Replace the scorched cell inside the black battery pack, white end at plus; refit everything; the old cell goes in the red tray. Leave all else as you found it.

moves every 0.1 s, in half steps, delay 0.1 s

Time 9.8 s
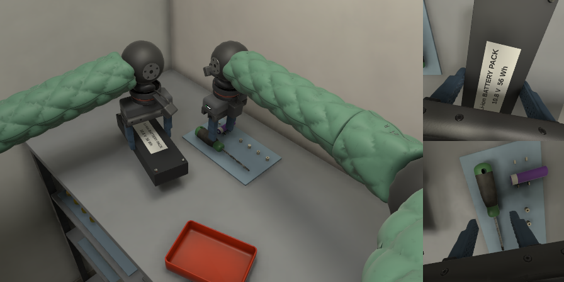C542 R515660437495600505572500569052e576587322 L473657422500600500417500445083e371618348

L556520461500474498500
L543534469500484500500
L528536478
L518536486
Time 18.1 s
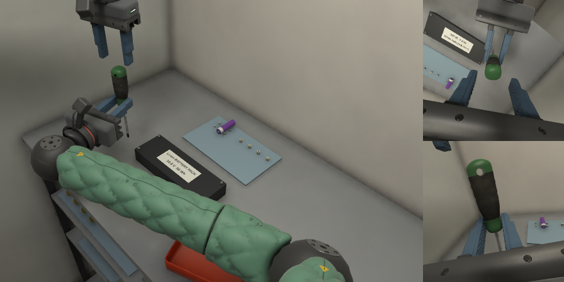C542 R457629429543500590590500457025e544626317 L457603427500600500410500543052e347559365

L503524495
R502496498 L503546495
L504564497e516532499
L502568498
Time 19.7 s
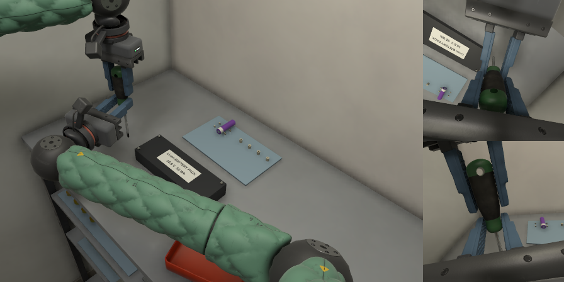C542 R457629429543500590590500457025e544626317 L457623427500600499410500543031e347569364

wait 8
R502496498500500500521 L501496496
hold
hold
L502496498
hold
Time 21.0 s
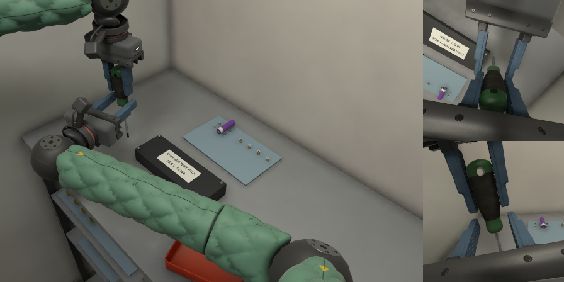C542 R457629429543500590590500457046e544626317 L457622427500600499410500543031e347569364

hold
R498498490
R492496477
R488500459498500502500
R487506443491502506500e496516489
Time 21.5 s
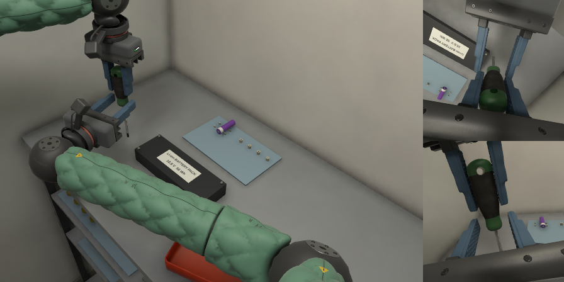C542 R457629427543500590590500457046e543627316 L457622427500600499410500543031e347568364

R499520439478504512500e501522482
R518534446465506519500e503526473
R538546454454510525500e506532466
R551554460449514530500e507532464
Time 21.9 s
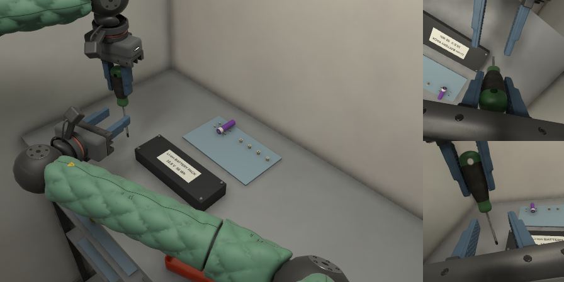C542 R456633416544516588589501455046e545631312 L457622427500600499410501543031e347569364

R560558460451518530540e505532464
R569562456457524529540e504534458
R578564459466530523540e504534458
R583560474477530517524e505526464
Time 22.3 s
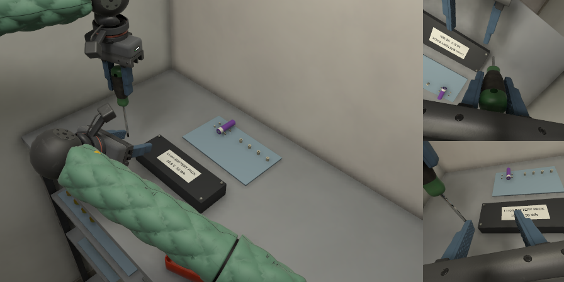C542 R468645408547554570583501444076e547638303 L457622427500600499410500543031e347568364

R577550500488524510500e510514478
R570540525493514505500
R558532536
R541530531
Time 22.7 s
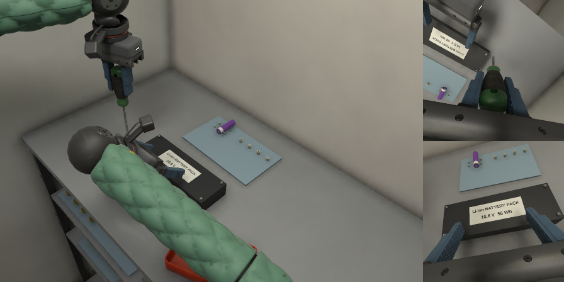C542 R484657408552566555572500431100e550642297 L457622427500600499410500543031e347569364

R522530518
R509524506
R502518500
R500510498
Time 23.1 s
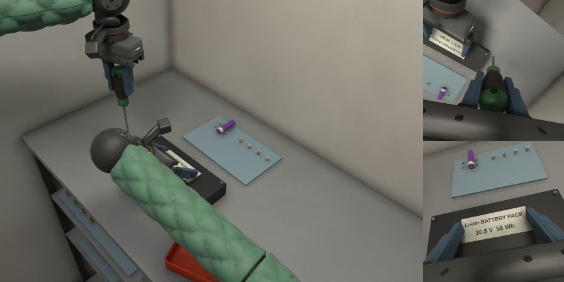C542 R490663413552566554572500431100e552642296 L457622427500600499410500543031e347569364

R500506498
hold
hold
hold
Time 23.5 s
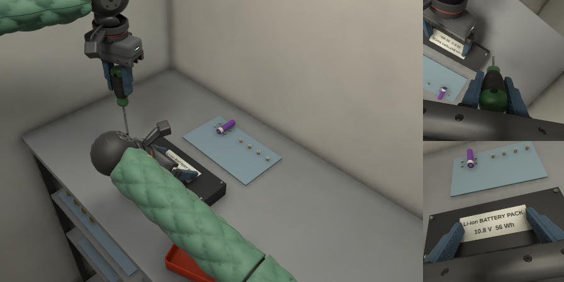C542 R490664413552565555572500431100e551642296 L457622427500600500410500543031e347569364

hold
L507500497500460500500
L515504495500418500500
L523512494500400500500e531522502
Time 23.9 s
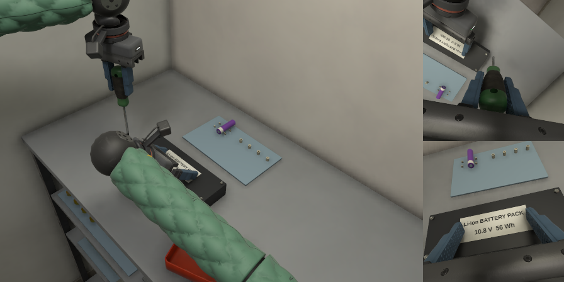C542 R490664413552565555572500431100e551642296 L457623427500600499406501534031e347569364

L527514493500400502500
L525514493500398502500
L519512494502404500500
L509512496502436500500
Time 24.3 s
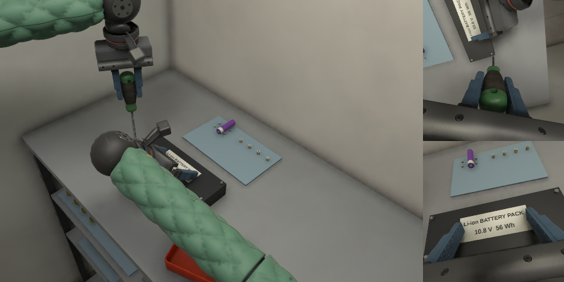C542 R490664413552565555572500431100e551642296 L462626426500600499407500464031e352574364

L504516497500476500500
L500518498
L502518498500492500500
L502508498500454500500
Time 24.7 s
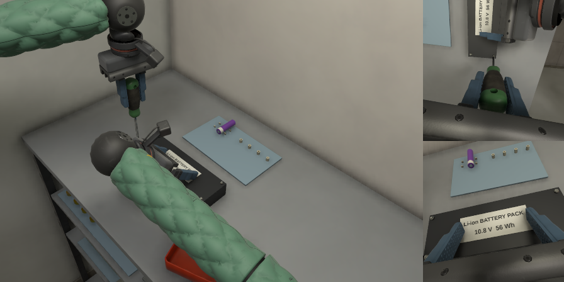C542 R490664413552565555572500431100e551642296 L463630426500600500421500439031e353578363

L502502498500412500500e518518499
L500498500500388498500
L500498500500382498500
L500498498500380500500
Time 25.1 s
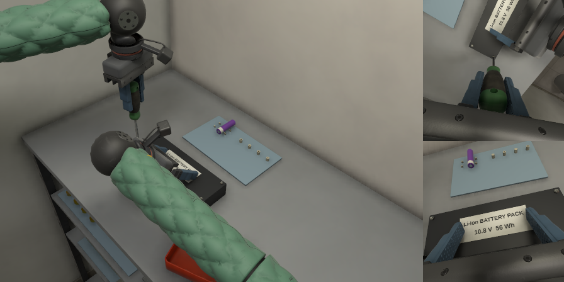C542 R490664413552565555572500431100e551642296 L463631426500600500461500408031e354581362

L500498498500380500500e519528494
L500498498500384498500
L500498498500382498500
L500498498500382500500
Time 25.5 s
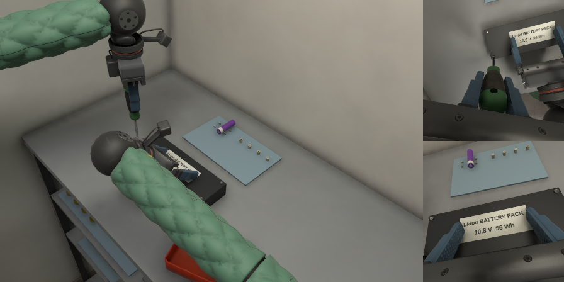C542 R490664413552565555572500431100e551642296 L463631426500600500543500410031e355586361

L500498498500380500500e523530494
L500498498500382500500
L500498498500382498500
L500498498500380498500e524534489
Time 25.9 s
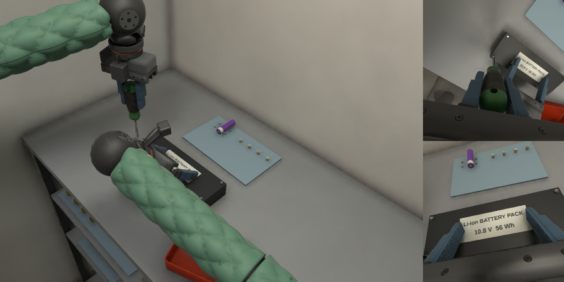C542 R490664413552565555572500431100e551642296 L463631426499600500596501471031e357592359

L500498498500380498500
L499498496500382500500
L499498496502382500500
L499498496500382498500e528536487
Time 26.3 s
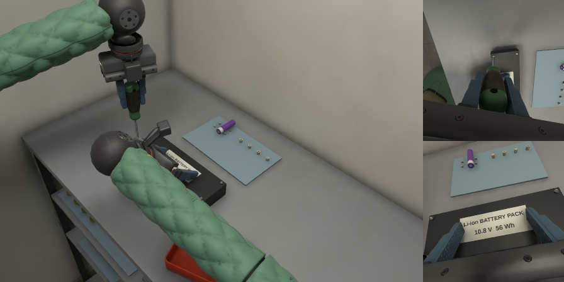C542 R490664413552565555572500431100e551642296 L463631426499600500585501553031e361600356

L499498496500384498500
L501498496500382500500
L501498496500388500500
L502498498500430498500e525520491
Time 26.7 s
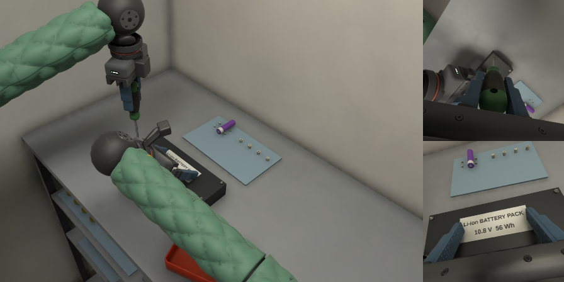C542 R490664413552565555572500431100e551642296 L463631426499600500517500599031e365608353

L502498498500472498500
hold
hold
L500490498
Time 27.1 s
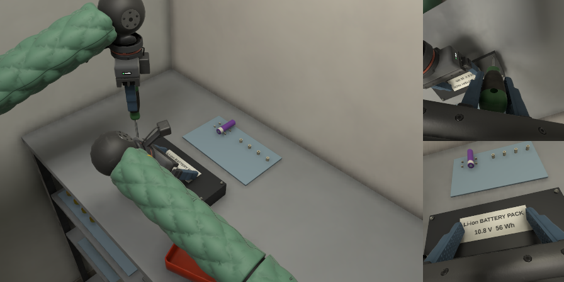C542 R490664413552565555572500431100e551642296 L463631426499600500485500599031e367611351

L499484496500508498500
L500486498500548500500
L500492498500592500500
L500494500500616500500e482454524
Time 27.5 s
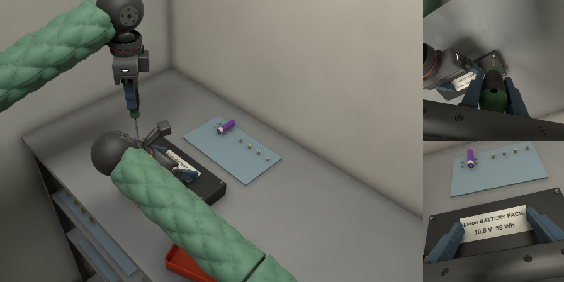C542 R490664413552565555572500431100e551642296 L463630426500600500498500600031e366610352

L498496500500620500500
L498498500500618500500
L502498500500620500500
L502496500500622500500e493456518
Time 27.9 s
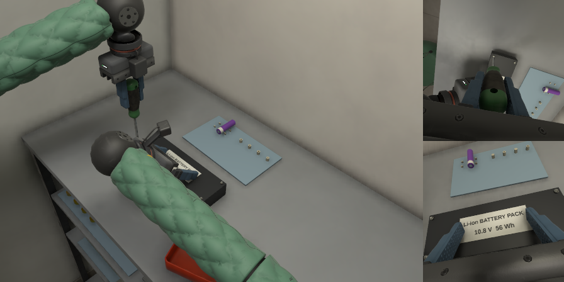C542 R490664413552565555572500431100e551642296 L463630426500600500572500569031e361601356

L502496498498620500500
L502496498498620500500
L502498498500620500500
L500496498500618500500e499466515
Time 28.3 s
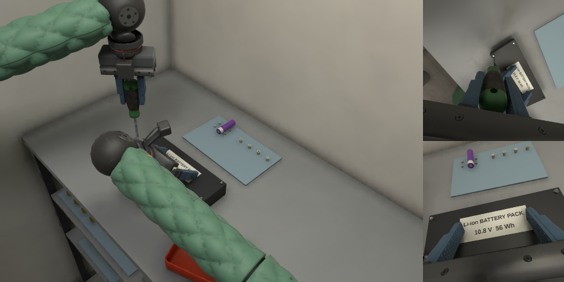C542 R490664413552565555572500431100e551642296 L463630426500600500599500490031e358593359

L502498498500622500500
L502496498500620500500
L503496495500620500500
L501496496500618500500e504468511
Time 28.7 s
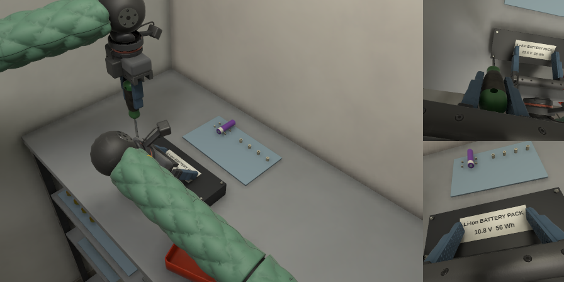C542 R490664413552565555572500431100e551642296 L463630426500600500557500418031e355587361

L501498496500622500500
L500496498500620500500
L499500496500618500500
L499496496500614500500
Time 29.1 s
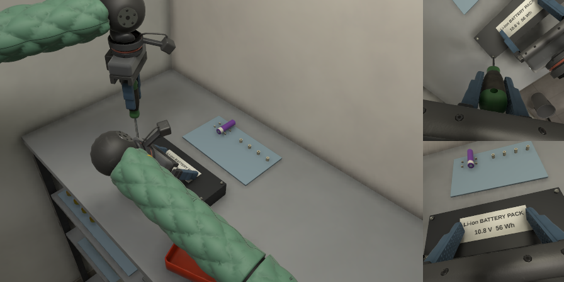C542 R490664413552565555572500431100e551642296 L463630426500600500476500403031e354581362

L499496496500612500500
L501498496500612500500e510478508
L499502496500606500500
L500506498500594500500
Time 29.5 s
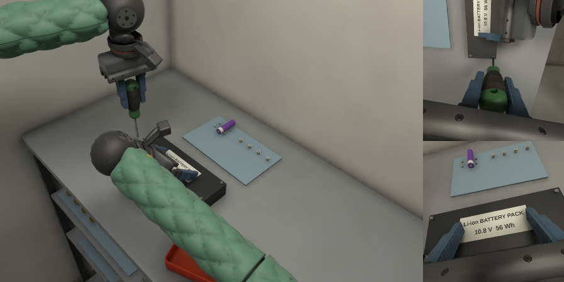C542 R490664413552565555572500431100e551642296 L463630426500600500413500450031e353577363

L500508498500526500500
L502502498500446500500
L502500498500396500500e516522497
L502500500500384500500
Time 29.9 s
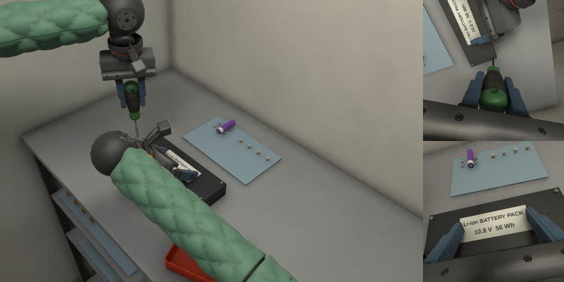C542 R490664413552565555572500431100e551642296 L463631426500600500405500469031e353576363

L502500500500380500500
L502500500500382500500
L500500500500382500500e517528495
L500500498502380498500
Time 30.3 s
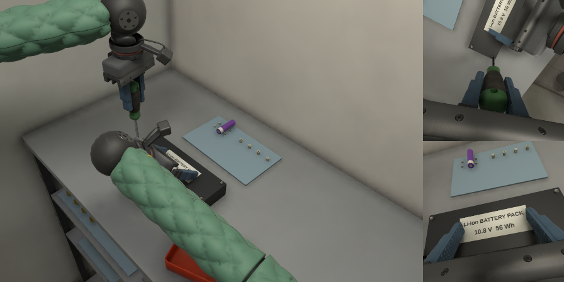C542 R490664413552565555572500431100e551642296 L463631426500600500457500410031e354581363

L498500498502378498500
L498500500500378500500e519530492
L498500500500380500500
L500500498500382500500
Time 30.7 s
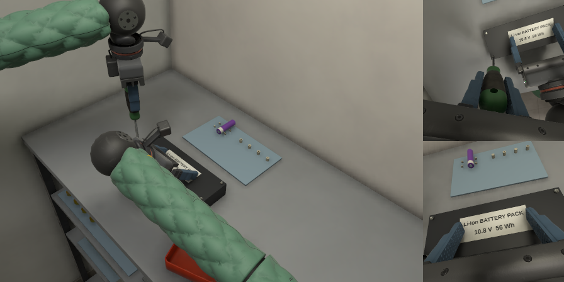C542 R490664413552565555572500431100e551642296 L463631426500600500539500408031e355586361

L500500498500380500500
L498500498500380498500e521532492
L498502498500382498500
L498500498500382498500
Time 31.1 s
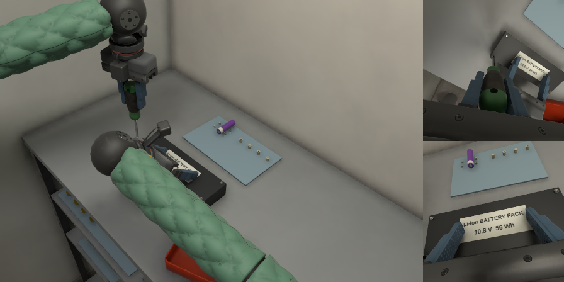C542 R490664413552565555572500431100e551642296 L463631427499600500595501468031e357592359

L497500496500380500500
L499500496500380500500e524536487
L499500496500378500500
L499500496500376498500
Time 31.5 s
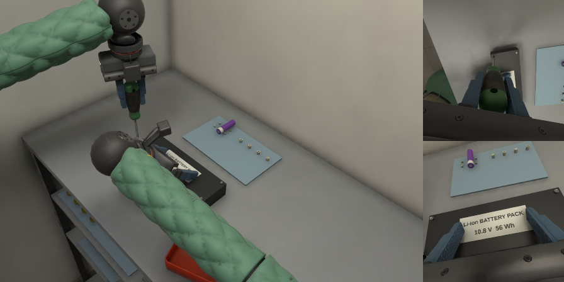C542 R490664413552565555572500431100e551642296 L463631426499600500588500548031e360599357

L499500496500378498500e531542482
L499500496500376498500
L499502496500384498500
L499502496500426498500
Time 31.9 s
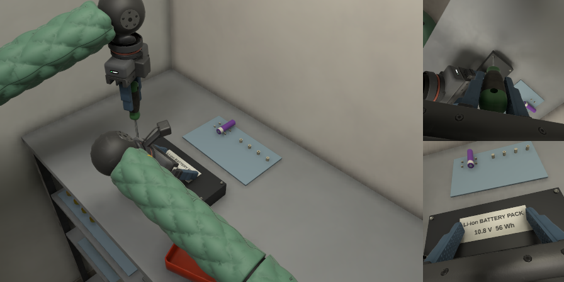C542 R490664413552565555572500431100e551642296 L463631426499600500519500598031e365607353

L501502496500472500500
hold
hold
L498492498500500498500
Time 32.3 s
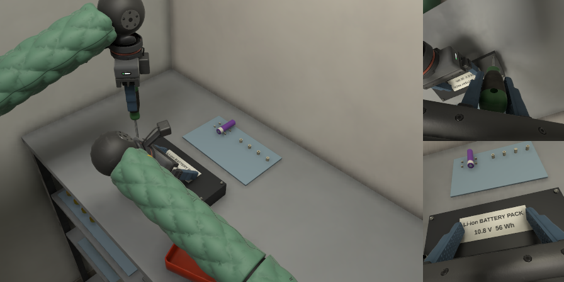C542 R490664413552565555572500431100e551642296 L463631426499600500486500599031e368611351

L498486498500508498500e502486510
L498484498500548500500e493470518
L500490500500592500500e486458521
L500494500500614500500e486456521
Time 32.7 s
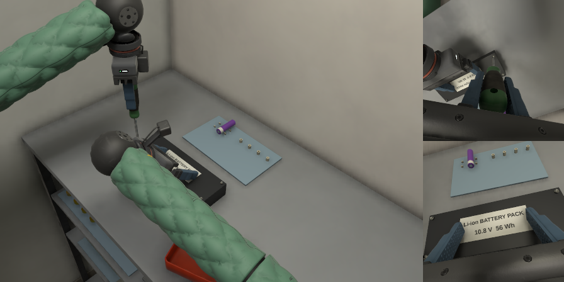C542 R490664413552565555572500431100e551642296 L462630426500600500498500600031e366609352

L500496500500620500500
L500496500500622500500
L502498500498622500500e494458520
L502498500500622500500
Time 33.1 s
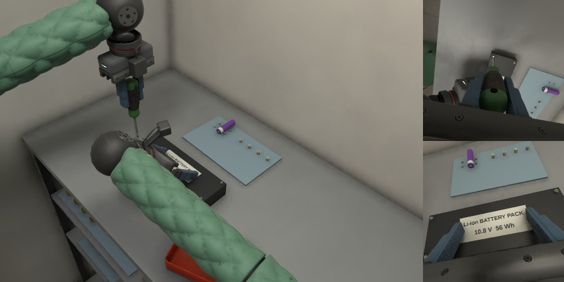C542 R490664413552565555572500431100e551642296 L462629427500600500572500569031e361601356

L502498500500618500500
L502496498500620500500e499462516
L502496498500622500500
L502496498500622500500
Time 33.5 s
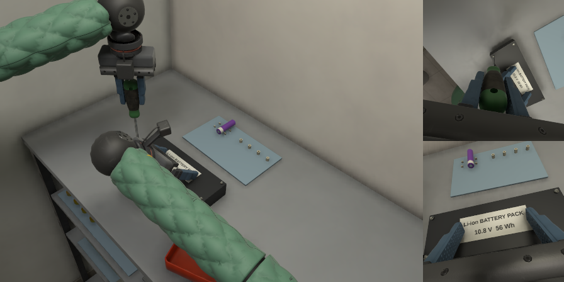C542 R490664413552565555572500431100e551642296 L463630427500600500600500491031e358593359

L504498497500620500500
L504496497500618500500e505466513
L501498496500618500500
L501496496500622500500
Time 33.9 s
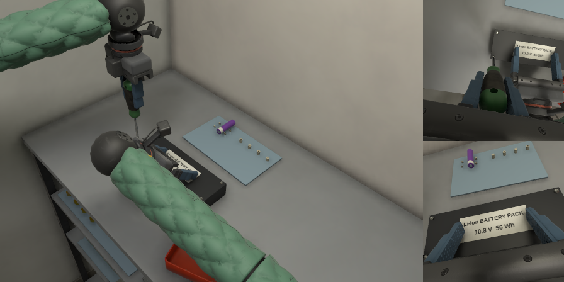C542 R490664413552565555572500431100e551642296 L463630427500600500558500419031e355587361

L501498494500620500500
L501496496500618502500
L499498496500616500500e506474509
L499498496500618500500
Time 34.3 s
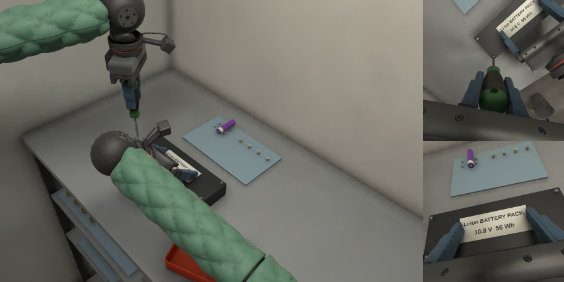C542 R490664413552565555572500431100e551642296 L463630426500600500477500403031e354581362

L497496496500616500500
L499498494500614500500
L499500496500608500500
L499506496500594500500
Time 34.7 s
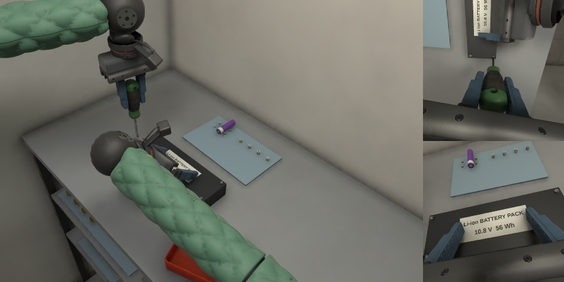C542 R490664413552565555572500431100e551642296 L463630426500600500413500450031e353577363

L502506498500526500500e513500502
L502502498500444500500
L502502500500396500500
L502502500500384500500e518526497
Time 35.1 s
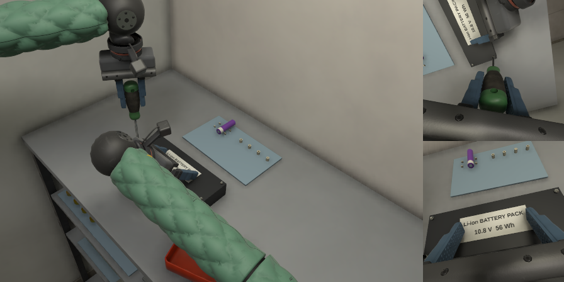C542 R490664413552565555572500431100e551642296 L463631426500600500405500469031e353576364

L502502500500382500500
L502502500500380500500
L500502500500382500500
L500502500500380498500e517528495
